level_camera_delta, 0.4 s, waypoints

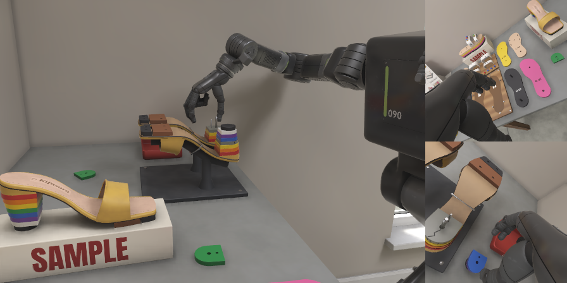R -17 209 1015, 0 100 0, -98 0 -22, 59, tips 15 10 125, 24 84 126, 7 84 126, -10 40 66, -21 39 59. L 272 27 383, 0 100 0, 94 0 33, 96, tips 15 12 123, 21 -106 124, 4 -106 125, -13 -107 122, -28 -104 102. Base. Camera 343, 0 27 96, 100 -1 0

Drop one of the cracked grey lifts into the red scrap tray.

R522446433500500500501t500500500i500500500m500500500r500500500l500500500 L500501500 B500500500
